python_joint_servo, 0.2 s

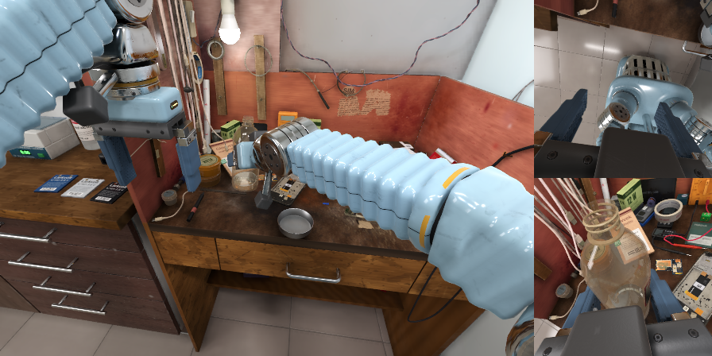R joints -72 21 -35 94 -14 23 21, 532 126 128, 70 48 -53, 48 -86 -14, 63. L joints 64 -18 70 73 -3 115 3, 321 208 213, 0 0 -100, 0 -100 0, 94. Torso joints 247. Camera 59 13 408, 82 11 -57, 14 -99 0
right.servo_j([-1.261, 0.367, -0.607, 1.649, -0.245, 0.404, 0.374])
right.gripper.move(0.063)
left.servo_j([1.112, -0.319, 1.216, 1.279, -0.055, 2.007, 0.059])
left.gripper.move(0.094)
torso.move(0.247)

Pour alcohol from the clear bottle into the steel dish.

right.servo_j([-1.291, 0.319, -0.609, 1.645, -0.199, 0.562, 0.444])
right.gripper.move(0.058)
